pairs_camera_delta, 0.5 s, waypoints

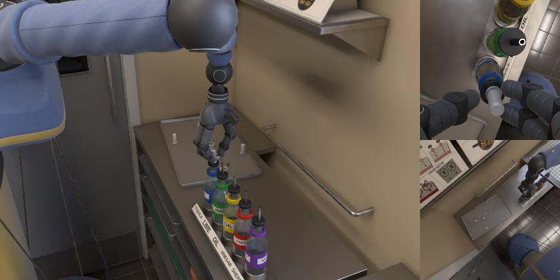R 16 40 1282, -4 88 47, -79 26 -55, 23, tips 0 -23 176, 15 22 178, -15 22 177. Base. Camera 919, 0 -86 -50

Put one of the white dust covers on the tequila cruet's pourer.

position x=+11 y=-44 z=+15 rotation rx=-0.1 ry=+7.4 rz=+3.8 thumb thumb_x=+0 thumb_y=+0 thumb_z=+0 index index_x=+0 index_y=+0 index_z=+0 middle middle_x=+0 middle_y=+0 middle_z=+0 | base forward=+0 left=+0 turn_left=+0.0
